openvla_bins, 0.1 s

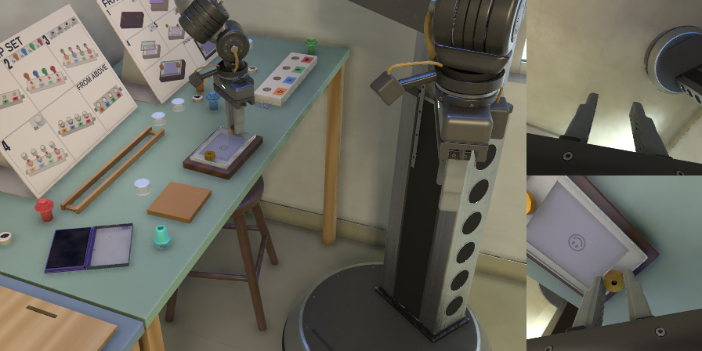R -64 -117 1454, 3 82 57, -51 -48 71, 24. L 214 14 723, 3 82 57, 18 -57 80, 40. Base. Camera 781, -3 -82 -57

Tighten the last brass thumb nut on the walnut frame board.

128 128 128 128 128 128 89 128 128 128 128 128 128 92 128 128 128
